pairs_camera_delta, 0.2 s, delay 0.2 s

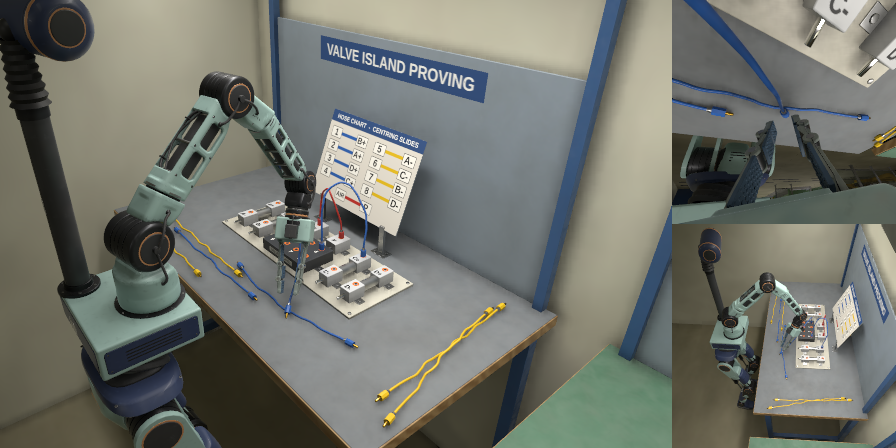R -126 166 1414, -11 99 -3, 98 10 -15, 30. Base. Camera 899, 2 -88 -48

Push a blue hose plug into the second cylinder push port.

position x=+0 y=+25 z=+1 rotation rx=+1.2 ry=-1.5 rz=-1.3 grip=-3 | base forward=+0 left=+0 turn_left=+0.0
